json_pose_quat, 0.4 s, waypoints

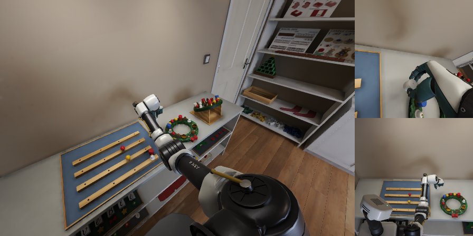R 662 -391 939, 0 0 -100, 76 -65 0, 23, tips 15 27 124, 24 64 125, 7 65 125, -10 42 56, -22 42 51. Base. Camera 70 -66 1473, 58 -52 -63, -66 -75 2
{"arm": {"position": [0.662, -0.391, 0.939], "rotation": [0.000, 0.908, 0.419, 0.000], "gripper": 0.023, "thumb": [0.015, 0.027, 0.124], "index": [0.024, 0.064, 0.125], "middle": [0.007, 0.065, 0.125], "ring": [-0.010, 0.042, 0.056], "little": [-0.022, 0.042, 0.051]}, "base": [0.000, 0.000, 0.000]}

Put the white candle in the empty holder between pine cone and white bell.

{"arm": {"position": [0.664, -0.388, 0.939], "rotation": [0.001, 0.908, 0.419, -0.001], "gripper": 0.008, "thumb": [0.018, 0.043, 0.120], "index": [0.022, 0.055, 0.122], "middle": [0.006, 0.056, 0.122], "ring": [-0.010, 0.043, 0.056], "little": [-0.021, 0.042, 0.051]}, "base": [-0.005, -0.008, -0.036]}
